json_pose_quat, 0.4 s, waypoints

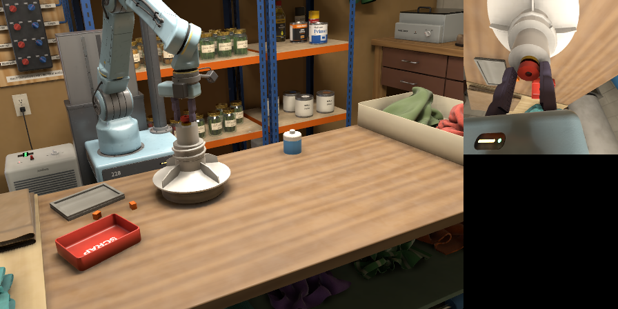R 563 111 210, 0 1 -100, 78 62 0, 35. Base. Camera 1591 -224 521, -86 37 -37, 42 91 -6
{"arm": {"position": [0.563, 0.111, 0.210], "rotation": [0.000, -0.434, -0.901, -0.003], "gripper": 0.035}, "base": [0.000, 0.000, 0.000]}

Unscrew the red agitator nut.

{"arm": {"position": [0.566, 0.098, 0.210], "rotation": [-0.002, -0.782, -0.623, -0.002]}}
